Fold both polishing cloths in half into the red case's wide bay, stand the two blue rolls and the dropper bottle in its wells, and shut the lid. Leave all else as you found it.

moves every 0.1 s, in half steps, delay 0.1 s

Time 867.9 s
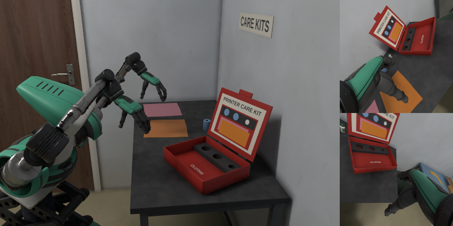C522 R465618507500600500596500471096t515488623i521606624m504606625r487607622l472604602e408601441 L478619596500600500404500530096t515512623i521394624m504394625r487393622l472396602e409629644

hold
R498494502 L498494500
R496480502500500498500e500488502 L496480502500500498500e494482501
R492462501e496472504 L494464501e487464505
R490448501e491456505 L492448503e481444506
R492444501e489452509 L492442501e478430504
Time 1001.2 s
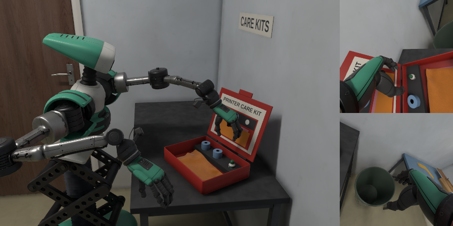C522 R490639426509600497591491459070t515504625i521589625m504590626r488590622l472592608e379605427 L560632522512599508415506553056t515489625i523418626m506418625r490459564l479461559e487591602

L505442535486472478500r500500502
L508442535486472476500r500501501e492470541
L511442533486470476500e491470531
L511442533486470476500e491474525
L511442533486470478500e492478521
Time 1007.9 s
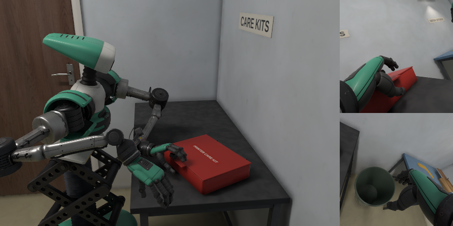C522 R490639426509600496591491459070t515504625i521589625m504590626r488590622l472592608e379605427 L507660502564557449440579514067t515494625i524412626m506412625r490461565l479461560e485624608

L528432481513494533500
L535436488514494536500e511450495
L547436497517492534500e510442497
L556434504521492532500e508440499
L561436512521492532500e506444499
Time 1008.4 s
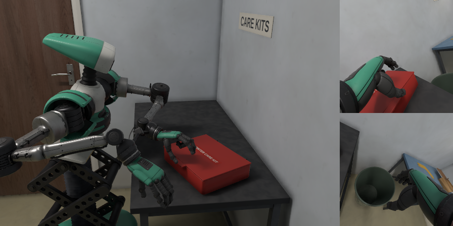C522 R490639426509600496591491459070t515504625i521589625m504590626r488590622l472592608e379605427 L516644499546580462419556518070t515495625i524411626m506411625r490460566l479461560e487611607

L561440514519494530500e504448496
L549452513516496524500
L533466509510496517500
L516482506505498509500
hold
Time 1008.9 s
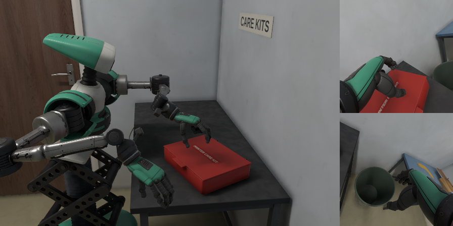C522 R490639426509600496591491459070t515504625i521589625m504590626r488590622l472592608e379605427 L528633502529592475408534520070t515495625i524411626m506411625r490460566l479461560e488602605

hold
L502500500500498500500
hold
L500500500
hold
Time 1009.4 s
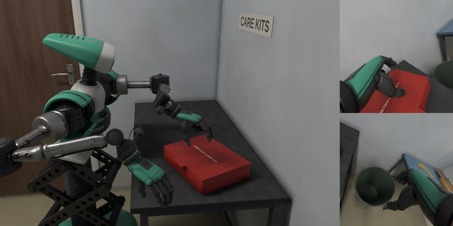C522 R490639426509600496591491459070t515504625i521589625m504590626r488590622l472592608e379605427 L528632502529593476408534520070t515495625i524411626m506411625r490460566l479461560e488602605

hold
L500500502
L500502502
hold
L500500502
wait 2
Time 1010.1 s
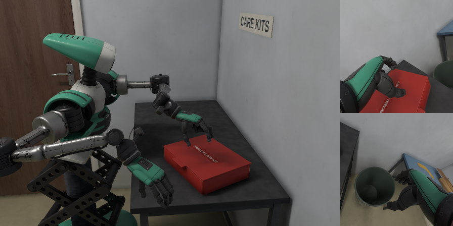C522 R490639426509600496591491459070t515504625i521589625m504590626r488590622l472592608e379605427 L528633503529593476408534520070t515495625i524411626m506411625r490460566l479461560e488603606

hold
hold
hold
hold
hold
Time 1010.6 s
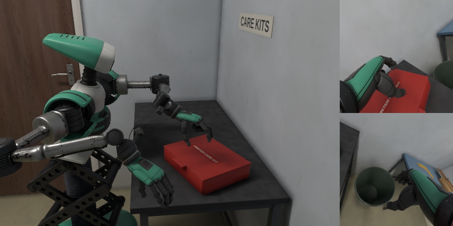C522 R490639426509600496591491459070t515504625i521589625m504590626r488590622l472592608e379605427 L528633503529593476408534520070t515495625i524411626m506411625r490460566l479461560e488603606

hold
hold
hold
hold
hold
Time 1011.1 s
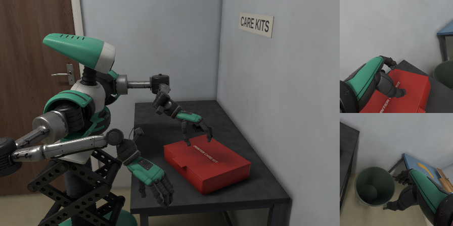C522 R490639426509600496591491459070t515504625i521589625m504590626r488590622l472592608e379605427 L528633503529593476408534520070t515495625i524411626m506411625r490460566l479461560e488603606

done
